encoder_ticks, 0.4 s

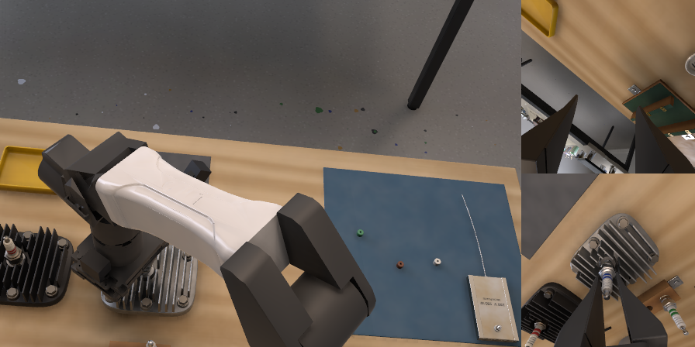R joints 54 -3 118 64 90 -97, 250 -114 74, 1 1 -100, -49 -87 -1, 21. L joints -17 -17 123 48 72 15, 328 316 120, 49 -17 -85, -36 85 -38, 75. Camera -124 -212 832, 57 -5 -82, 9 -99 12
2663,2017,3389,2780,3074,947,21,1853,1858,3443,2592,2867,2216,75

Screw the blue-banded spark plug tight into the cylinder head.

2665,2029,3378,2778,3072,1008,9,1853,1858,3443,2592,2867,2216,75
